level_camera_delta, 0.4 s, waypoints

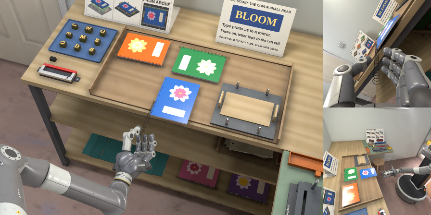R -89 1284 810, 30 0 95, 46 88 -15, 29, tips 0 -27 176, 30 24 178, 0 25 178, -30 24 178. Base. Camera 1303, -1 81 59, 100 1 0

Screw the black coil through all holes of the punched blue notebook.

R500500499500501501492t500504500i500496500m500494500r500495500 B500500500
